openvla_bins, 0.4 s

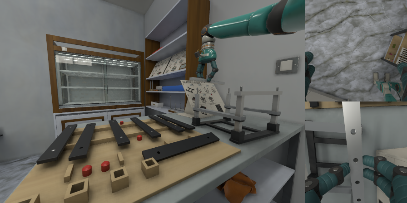R 282 -117 565, -1 100 9, -47 -9 88, 15, tips 0 -16 145, 12 16 146, -12 16 146. L -614 -154 -159, -19 94 28, 70 -7 71, 126, tips 0 75 145, 12 -74 147, -12 -74 147. Base. Head -46 6. Camera 186, 0 -100 -10

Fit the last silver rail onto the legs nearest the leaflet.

154 137 140 129 149 130 1 128 128 128 128 128 128 128 128 128 128 128 128 128 128 128 255 128 128 128 128 128 128 128 128 128 128 128 128 128 128
